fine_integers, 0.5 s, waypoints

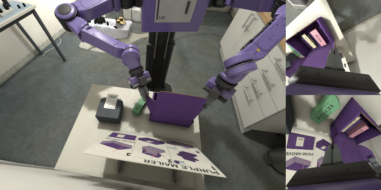R 513 -157 155, 57 31 -76, -49 87 -1, 6. L 578 100 191, 16 -17 -97, 78 63 2, 2. Base. Camera 840 -196 693, -54 4 -84, 4 100 2
51344,-15739,15515,-6201,23620,2168,618,57770,9966,19106,12580,26334,-1178,187,0,0,0

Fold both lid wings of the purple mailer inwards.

50152,-12885,15002,-830,23454,23,44,55714,8530,18645,6282,27606,-535,0,-7,0,2
